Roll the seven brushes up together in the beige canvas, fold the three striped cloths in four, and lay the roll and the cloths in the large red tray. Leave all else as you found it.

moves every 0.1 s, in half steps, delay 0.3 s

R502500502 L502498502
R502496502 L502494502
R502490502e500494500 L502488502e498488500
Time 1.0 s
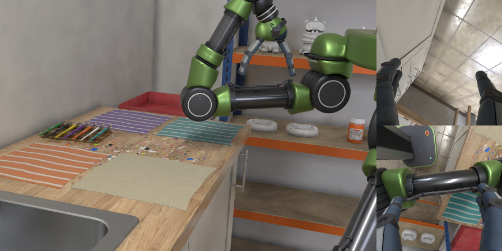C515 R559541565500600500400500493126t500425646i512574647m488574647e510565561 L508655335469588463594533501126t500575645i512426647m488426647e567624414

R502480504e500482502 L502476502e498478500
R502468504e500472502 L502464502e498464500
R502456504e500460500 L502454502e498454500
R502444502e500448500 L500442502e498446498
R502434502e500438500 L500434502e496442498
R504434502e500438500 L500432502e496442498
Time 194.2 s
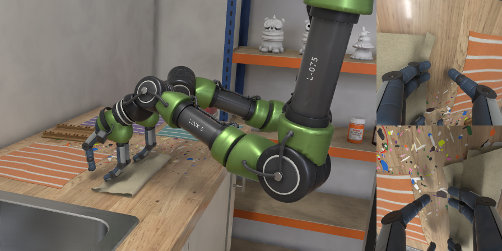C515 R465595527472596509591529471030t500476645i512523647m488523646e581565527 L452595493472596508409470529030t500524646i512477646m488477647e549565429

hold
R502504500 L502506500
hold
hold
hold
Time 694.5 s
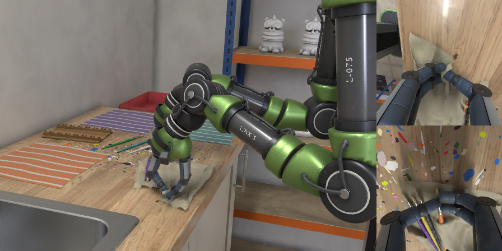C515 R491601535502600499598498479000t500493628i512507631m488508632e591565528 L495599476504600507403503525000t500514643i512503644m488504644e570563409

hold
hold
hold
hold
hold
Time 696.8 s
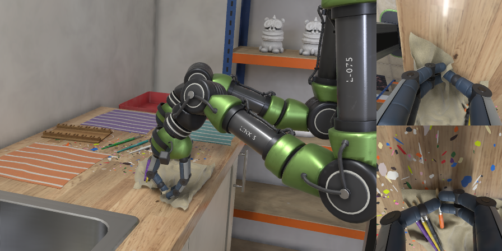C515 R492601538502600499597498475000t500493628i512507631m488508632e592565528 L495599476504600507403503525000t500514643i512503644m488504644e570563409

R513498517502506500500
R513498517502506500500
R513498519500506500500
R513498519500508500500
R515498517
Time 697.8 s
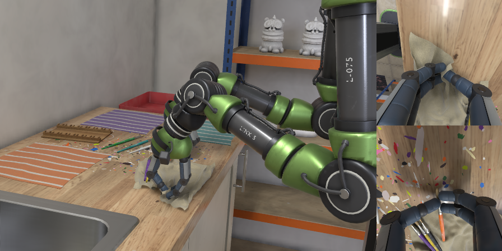C515 R497600545502600499594498466000t500493628i512507631m488508632e596565527 L495599476504600507403503525000t500514643i512503644m488504644e570563409

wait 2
R502500500
R504500504
R507500508500502500500
R511498511500504500500
R513498513500506500500
R515498515500508500500
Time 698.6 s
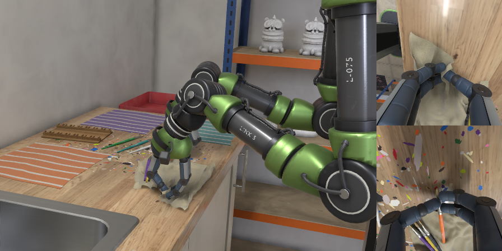C515 R498601547502600499593498464000t500493628i512507631m488508632e596565527 L495599476504600507403503525000t500514643i512503644m488504644e570563409

R515498515
R515498517502506500500
R515498517502506500500
R515498517502508500500
R515498515500508500500
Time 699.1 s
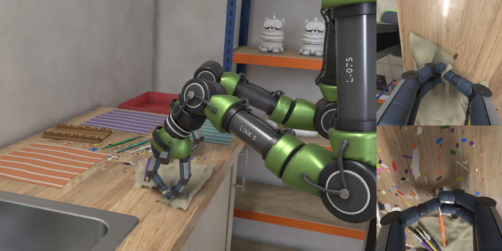C515 R500600550502600499592498461000t500493628i512507631m488508632e598565527 L495599476504600507403503525000t500514643i512503644m488504644e570563409

R515498515500508500500
R515498515500508502500
R515498515
R517498515500506502500
R517498515500508500500
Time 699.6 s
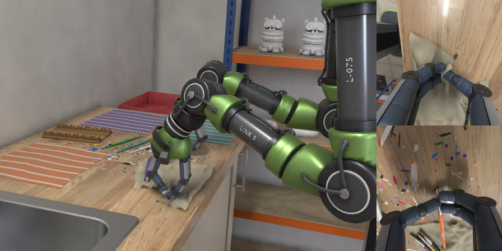C515 R504600553502600499590498456000t500493628i512507631m488508632e599564526 L495599476504600507403503525000t500514643i512503644m488504644e570563409

R517498517500508500500
R515498515502508500500
R515498515502508500500
R517498515
R517498515500506500500
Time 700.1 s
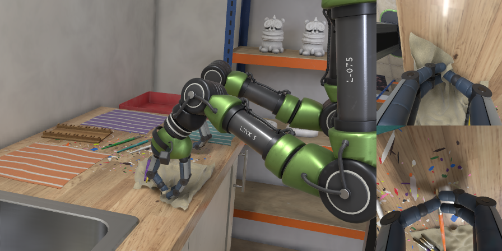C515 R507600557501600499587498451000t500493628i512507631m488508632e601564525 L495599476504600507403503525000t500514643i512503644m488504644e570563409

R515498513500506500500
R513498511500506500500
hold
hold
hold
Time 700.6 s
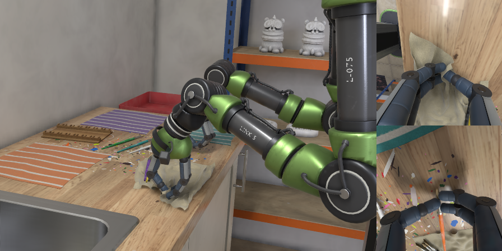C515 R509600560501600499585499447000t500493628i512507631m488508632e603564524 L495599476504600507403503525000t500514643i512503644m488504644e570563409

R502500500
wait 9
Lt500487494i500506496m500507495
Lt500498499i500490500m500490500
Lt500508502i500479502m500476502
Lt500512503i500478503m500478502
Lt500514504i500475503m500479502
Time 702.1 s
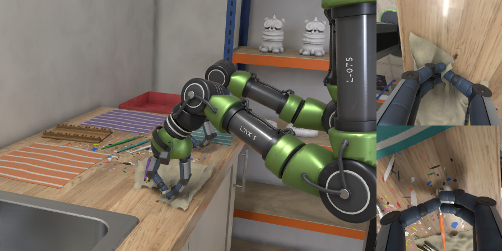C515 R510600561501600500584499446000t500493628i512507631m488508632e603564523 L495599476504600507403503525000t500514643i512503644m488504645e570563409

Lt500512503i500480502m500490501
Lt500510502i500484501
Lt500509502i500490501
Lt500506501i500492500
Lt500497500i500504500m500504499
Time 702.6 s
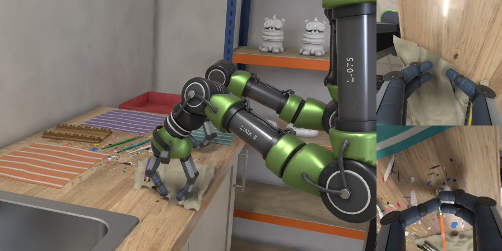C515 R510600561501600500584499446000t500493628i512507631m488508632e603564523 L495599476504600507403502525027t500521645i512477646m488478646e570563409

Lt500489497i500512498m500509497
Lt500481493i500519496m500514495
Lt500481493i500517496m500513496
Lt500491497i500510498m500507498
Lt500500502i500502501m500501501
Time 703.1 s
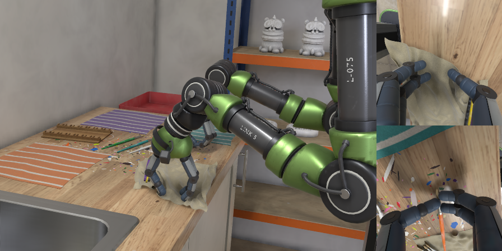C515 R510600561501600500584499446000t500493628i512507631m488508632e603564523 L495599476504600507403502525032t500523645i512469646m488479646e570563409

Lt500505504i500498502m500498502
Lt500506504i500496503m500497503
hold
L502494500t500504502m500498502
L502486500
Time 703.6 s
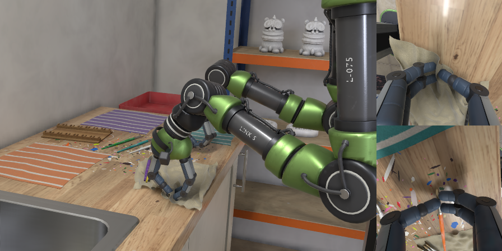C515 R510600561501600500584499446000t500493628i512507631m488508632e603564523 L495599476505600507403503525002t500508641i512486644m488490643e570563409

L500472500i500497501
L496454500500502502500t500508502i500497501m500494501
L486444503498502502500t500511502i500494501m500490501
L470440506494504502500t500510501
L455446511492506503500m500494500
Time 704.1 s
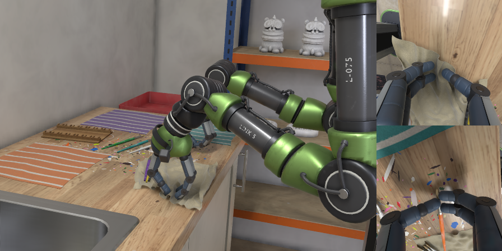C515 R510600561501600500584499446000t500493628i512507631m488508632e603564523 L495597476505600507403503525011t500513644i512483646m488487646e570563410

L441456514490506503500
L437468514492506503500
L441478512494504502500
L453484509496502502500
L466490506496502502500
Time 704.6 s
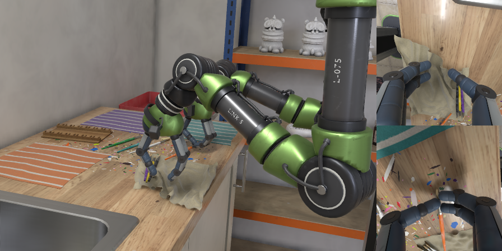C515 R510600561501600500584499446000t500493628i512507631m488508632e603564523 L488587477503600503404502528029t500524646i512478647m488478647e562565417

L480494503
L490498501
hold
hold
hold
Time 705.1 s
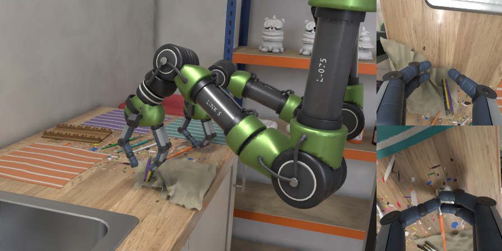C515 R510600561501600500584499446000t500493628i512507631m488508632e603564523 L478584479502600499405502530030t500524646i512477647m488477647e554565425

hold
L503506508t500499500i500501500m500501500
L503512518t500493498i500506499m500506499
L504522530t500496500i500504500m500504500
L502528534t500494499i500505499m500505499
L502536534t500487496i500510497m500510497
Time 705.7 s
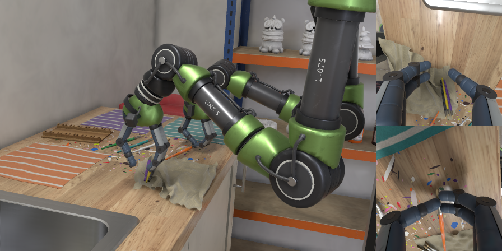C515 R510600561501600500584499446000t500493628i512507631m488508632e603564523 L478584480502600499405502530030t500524646i512477647m488477647e553565425

L502542530t500498499i500502499m500503499
L503546522t500503501i500498501m500498501
L503544512
L502540504
L502534500t500502501
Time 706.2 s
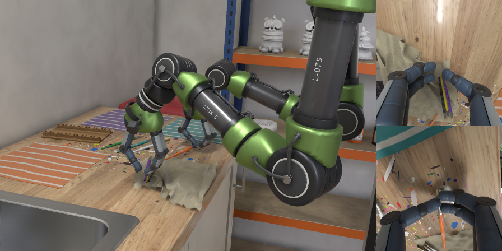C515 R510600561501600500584499446000t500493628i512507631m488508632e603564523 L478589485502600499405502530010t500513643i512486645m488486645e552565426

L502524500
L502516500
hold
hold
hold
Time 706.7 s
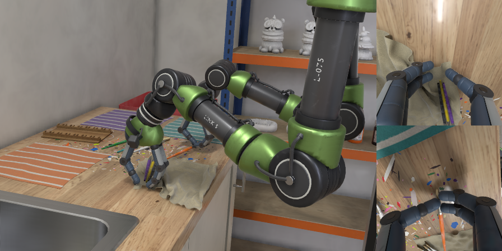C515 R510600561501600500584499446000t500493628i512507631m488508632e603564523 L478598488502600499405502530020t500519645i512482647m488482647e554565425

Lt500496500i500505500m500505500
hold
Lt500496500i500505500m500505500
L502502498t500496500i500505500m500505500
Lt500496500i500505500m500505500
Li500505500
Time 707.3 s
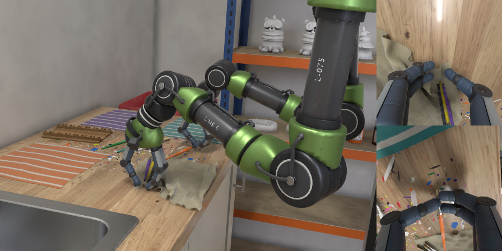C515 R510600561501600500584499446000t500493628i512507631m488508632e603564523 L478599488501600499405502530015t500517645i512485647m488485647e554565425

Lt500496501i500505500m500504500
Li500505500m500504501
Lt500496501i500505500m500504501
Lt500495500i500506500m500505500
Lt500495500i500506500m500506500
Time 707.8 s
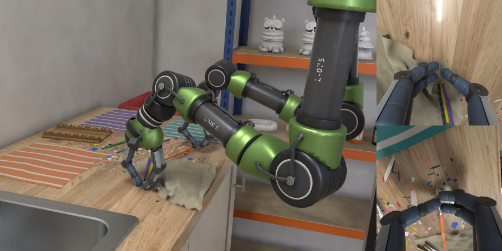C515 R510600561501600500584499446000t500493628i512507631m488508632e603564523 L478599488502600499405502530003t500511645i512492647m488491646e554565425

Lt500494500m500506500
Lt500496498i500504498m500504498
Lt500491496i500508496m500508496
Lt500488494i500511495m500510495
hold
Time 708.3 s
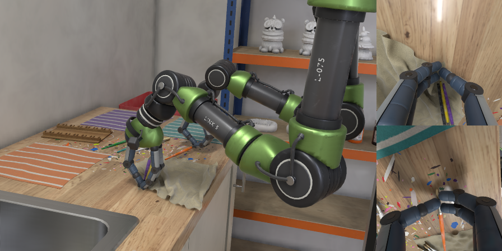C515 R510600561501600500584499446000t500493628i512507631m488508632e603564523 L478598488501600499405501530000t500508646i512496648m488495648e554565425

hold
Li500509496
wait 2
L500500498t500485493i500512494m500513494
L498498498t500482491i500515493m500516493
L494496496t500481491
L490494497500502500500
L484494497
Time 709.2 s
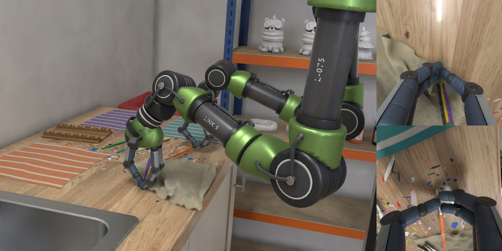C515 R510600561501600500584499446000t500493628i512507631m488508632e603564523 L478599488501600499405502530000t500507646i512497648m488495647e554565425

L478494497500504500500i500515492
L474496498500504500500
L470498500500506500500
L470498500
L468498500500504500500
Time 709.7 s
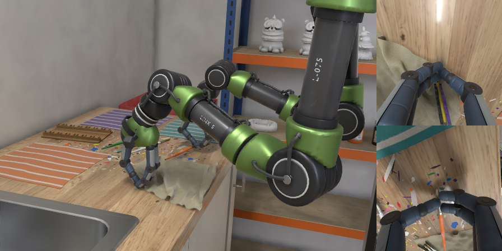C515 R510600561501600500584499446000t500493628i512507631m488508632e603564523 L475598488502600499405502531000t500506646i512498648m488496648e552565426

L470498500500504500500
L468498500500504502500
L470498500500504502500
L470498500500504500500
L472498500
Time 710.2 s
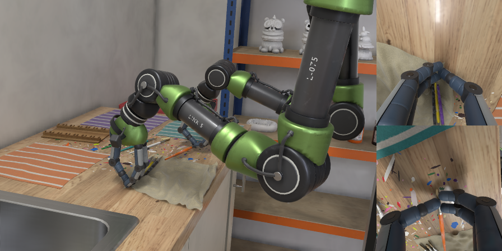C515 R510600561501600500584499446000t500493628i512507631m488508632e603564523 L468598488502600499406502534000t500506646i512498648m488496648e548564429

L474498500502502500500
L478500501
L482498501500502502500
hold
L496500498
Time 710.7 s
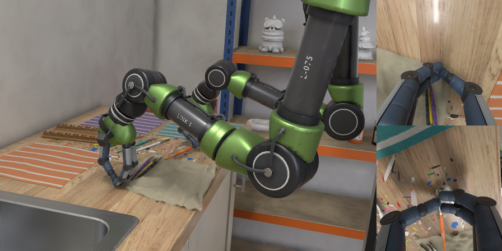C515 R510600561501600500584499446000t500493628i512507631m488508632e603564523 L462598488502600499407502537000t500506646i512498648m488496648e544564432

hold
hold
hold
R502494494
R499488490500498502500
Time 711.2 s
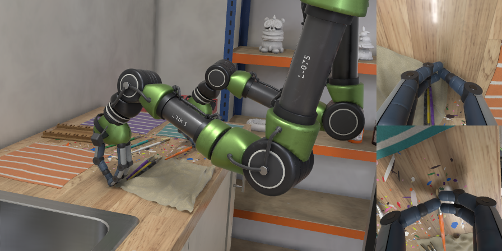C515 R510600561501600500584499446000t500493628i512507631m488508632e603564523 L460598488501600499407502537000t500506646i512498648m488496648e542564433

R499482486
R497480482500496500500
R494480474500496500500
R492482464500494500500
R491484455500494500500
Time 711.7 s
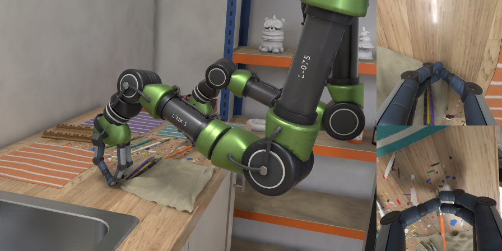C515 R510599560501600500585499447000t500493628i512507631m488508632e604564523 L459598488501600499407502537000t500506646i512498648m488496648e542564433

R489488449500494500500
R486490443500494502500
R484490437500494502500
R483492433498494502500
R481492433498494500500
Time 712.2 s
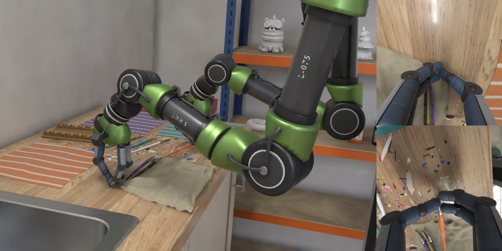C515 R508595552501600500586499450000t500493628i512507631m488508632e603564525 L459598488501600499407502537000t500506646i512498648m488496648e543564433

R481494433498494500500
R481496433500494500500
R482500435
R484502441500496500500
R484504447
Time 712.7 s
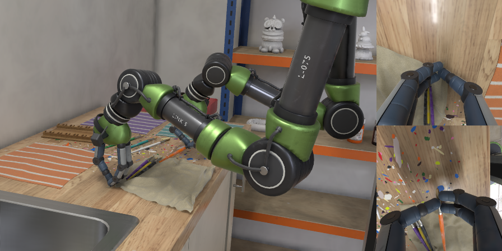C515 R505594541500600500588500453000t500493628i512507631m488508632e602564528 L459598488501600499407502537000t500506646i512498648m488496648e543564433

R485506453
R487508459498498500500
R490508465
R492506472500498502500
R495504478500498502500 L502498500
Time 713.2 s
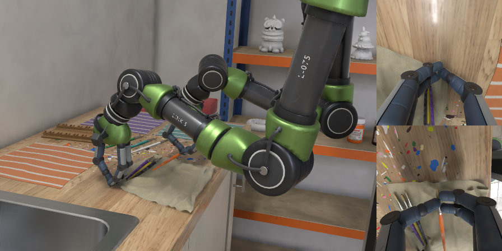C515 R500594527500600500590500456000t500493628i512507631m488508632e598565529 L459598488501600499407502537000t500506646i512498648m488496648e543564433

R497502486
hold
hold
hold
R498504496502498500500
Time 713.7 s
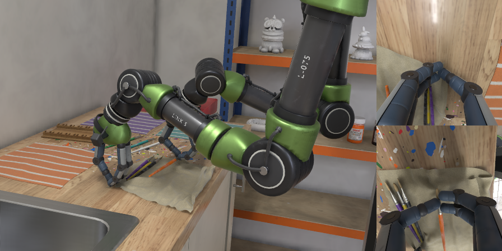C515 R498596522500600500590500457000t500493628i512507631m488508632e596565529 L459598488501600499407502537000t500506646i512498648m488496648e543564433

R496508494
R495514492504498498500
R495518490506498498500
R497522492506498498500
R498522494
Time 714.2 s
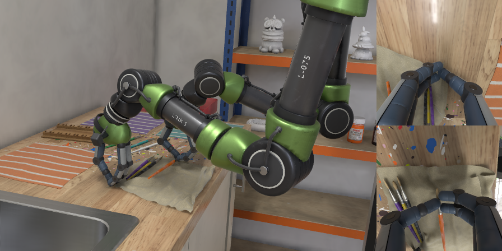C515 R498597521500600501591500458000t500493628i512507631m488508632e595565529 L459598488501600499407502537000t500506646i512498648m488496648e542564433

R500520498504498500500
R502514498
hold
hold
R502500500
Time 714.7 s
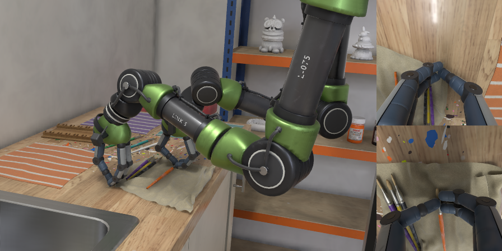C515 R497601520501600504591501459000t500493628i512507631m488508632e594565529 L459598488501600499407502537000t500506646i512498648m488496648e542564433

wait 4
Rt500503498i500497497m500496497
Rt500497500i500502499m500502499
Rt500492501i500506499m500506499
Rt500491501i500507499m500507499
Rt500493501
